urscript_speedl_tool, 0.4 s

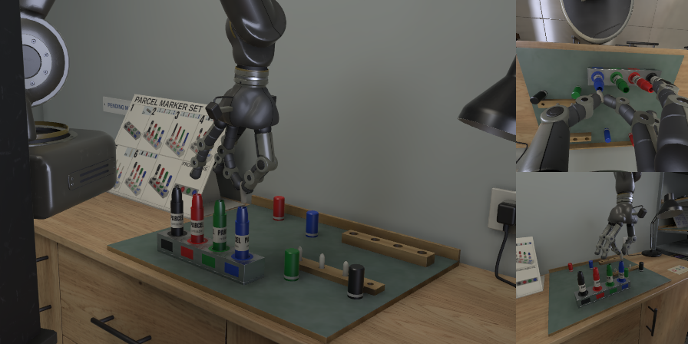R -22 279 1119, -6 100 6, -73 -9 68, 2, tips 0 -14 174, 30 95 176, 0 11 177, -30 96 176. Base. Camera 480, 0 23 97, 100 -2 0

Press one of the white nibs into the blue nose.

speedl(in_tool([0.003, 0.001, 0.019, -0.09, 0.01, 0.00]), a=5)
rq_move(255)
set_thumb([0.000, 0.000, 0.000])
set_index([0.000, 0.000, 0.000])
set_middle([0.000, 0.000, 0.000])
set_ring([0.000, 0.000, 0.000])
set_base([0.000, 0.000, 0.000])
